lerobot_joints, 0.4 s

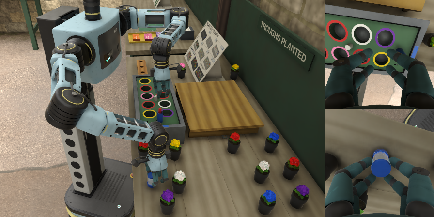R joints 91 65 -123 104 -98 59 93, 424 -329 36, 1 0 -100, -62 78 0, 28, tips 19 -20 132, 19 24 131, -19 15 131, -19 -15 131. L joints 93 21 -93 116 -90 88 36, 343 4 203, 1 2 -100, 51 -86 -1, 24, tips 18 20 131, 19 -20 131, -19 -20 131, -19 20 131. Torso joints 743. Base. Camera 620 -992 862, -21 78 -59, 96 28 2
{"right_j1.pos": 91.2, "right_j2.pos": 65.5, "right_j3.pos": -122.9, "right_j4.pos": 104.0, "right_j5.pos": -98.4, "right_j6.pos": 58.7, "right_j7.pos": 92.5, "right_grip.pos": 25, "right_thumb_x.pos": 18.6, "right_thumb_y.pos": -20.1, "right_thumb_z.pos": 131.5, "right_index_x.pos": 18.6, "right_index_y.pos": 24.2, "right_index_z.pos": 131.1, "right_middle_x.pos": -18.6, "right_middle_y.pos": 15.3, "right_middle_z.pos": 130.9, "right_ring_x.pos": -18.6, "right_ring_y.pos": -15.3, "right_ring_z.pos": 130.9, "left_j1.pos": 92.5, "left_j2.pos": 20.6, "left_j3.pos": -93.3, "left_j4.pos": 115.9, "left_j5.pos": -89.8, "left_j6.pos": 88.0, "left_j7.pos": 35.9, "left_grip.pos": 21, "left_thumb_x.pos": 18.5, "left_thumb_y.pos": 19.8, "left_thumb_z.pos": 130.9, "left_index_x.pos": 18.6, "left_index_y.pos": -20.2, "left_index_z.pos": 131.1, "left_middle_x.pos": -18.6, "left_middle_y.pos": -19.6, "left_middle_z.pos": 131.1, "left_ring_x.pos": -18.6, "left_ring_y.pos": 19.8, "left_ring_z.pos": 131.3, "t1.pos": 742.6, "forward.pos": 0.0, "left.pos": 0.0, "turn_left.pos": 0.0}

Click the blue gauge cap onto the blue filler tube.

{"right_j1.pos": 97.2, "right_j2.pos": 64.5, "right_j3.pos": -118.3, "right_j4.pos": 109.9, "right_j5.pos": -93.6, "right_j6.pos": 69.2, "right_j7.pos": 96.9, "right_grip.pos": 24, "right_thumb_x.pos": 18.6, "right_thumb_y.pos": -19.8, "right_thumb_z.pos": 131.4, "right_index_x.pos": 18.6, "right_index_y.pos": 23.7, "right_index_z.pos": 131.0, "right_middle_x.pos": -18.6, "right_middle_y.pos": 7.4, "right_middle_z.pos": 130.9, "right_ring_x.pos": -18.6, "right_ring_y.pos": -7.4, "right_ring_z.pos": 130.9, "left_j1.pos": 92.7, "left_j2.pos": 46.8, "left_j3.pos": -94.6, "left_j4.pos": 130.7, "left_j5.pos": -91.3, "left_j6.pos": 88.3, "left_j7.pos": 35.7, "left_grip.pos": 21, "left_thumb_x.pos": 18.5, "left_thumb_y.pos": 19.7, "left_thumb_z.pos": 131.0, "left_index_x.pos": 18.6, "left_index_y.pos": -20.0, "left_index_z.pos": 131.0, "left_middle_x.pos": -18.6, "left_middle_y.pos": -19.5, "left_middle_z.pos": 131.3, "left_ring_x.pos": -18.6, "left_ring_y.pos": 19.8, "left_ring_z.pos": 131.4, "t1.pos": 742.7, "forward.pos": 0.0, "left.pos": -0.3, "turn_left.pos": 0.0}
